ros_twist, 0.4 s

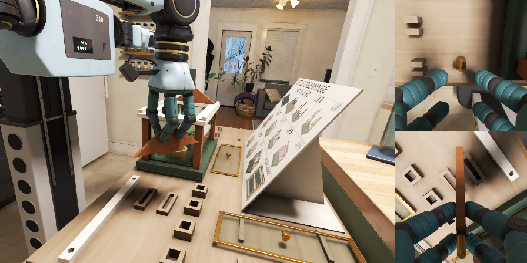R 459 -226 166, 0 0 -100, -80 60 0, 1, tips 19 -9 130, 19 8 131, -19 9 130, -19 -9 130. L 335 185 73, 0 0 -100, -1 -100 0, 25, tips 19 20 131, 19 -20 131, -19 -20 131, -19 20 131. Base. Camera 591 -596 295, -19 93 -30, 97 22 7

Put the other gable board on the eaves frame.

right_twist: {linear: {x: -0.047, y: 0.170, z: 0.104}, angular: {x: 0.02, y: 0.00, z: -1.36}}
right_gripper: {position: 0.000}
right_thumb: {thumb_x: 0.000, thumb_y: 0.000, thumb_z: 0.000}
right_index: {index_x: 0.000, index_y: 0.000, index_z: 0.000}
right_middle: {middle_x: 0.000, middle_y: 0.000, middle_z: 0.000}
right_ring: {ring_x: 0.000, ring_y: 0.000, ring_z: 0.000}
left_twist: {linear: {x: 0.000, y: 0.000, z: 0.000}, angular: {x: 0.00, y: 0.00, z: 0.00}}
left_gripper: {position: 0.025}
left_thumb: {thumb_x: 0.000, thumb_y: 0.000, thumb_z: 0.000}
left_index: {index_x: 0.000, index_y: 0.000, index_z: 0.000}
left_middle: {middle_x: 0.000, middle_y: 0.000, middle_z: 0.000}
left_ring: {ring_x: 0.000, ring_y: 0.000, ring_z: 0.000}
cmd_vel: {linear: {x: 0.000, y: 0.000}, angular: {z: 0.000}}
